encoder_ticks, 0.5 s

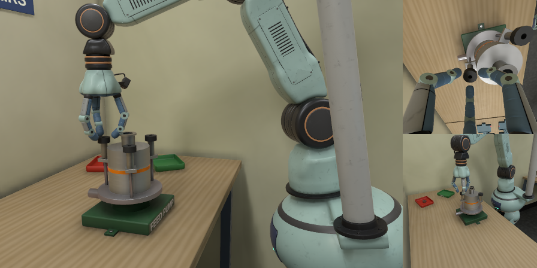R joints -19 11 92 -4 66 -118, 445 150 206, 0 0 -100, -75 66 0, 37, tips 0 -26 146, 23 14 147, -23 13 147. Torso joints 165. Base. Camera 26 799 356, 25 -95 -20, -97 -26 0
1829,2178,3095,2003,2801,706,37,0,-26,146,23,14,147,-23,13,147,165,0,0,2048

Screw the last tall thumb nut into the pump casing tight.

1829,2182,3102,2001,2791,129,29,0,-22,146,19,11,147,-19,11,147,165,0,0,2048
